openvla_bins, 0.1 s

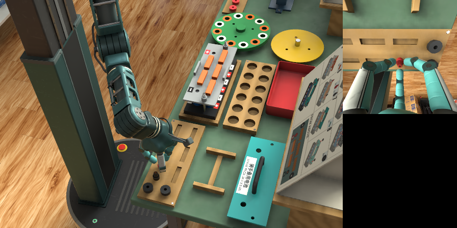R -32 137 1331, 7 67 74, -76 52 -40, 22, tips 0 -19 152, 17 10 152, -17 10 152. Base. Camera 1114, -8 -67 -74

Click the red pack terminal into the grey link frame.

128 128 128 128 128 128 40 128 128 128 128 128 128 128 128 128 128 128 128
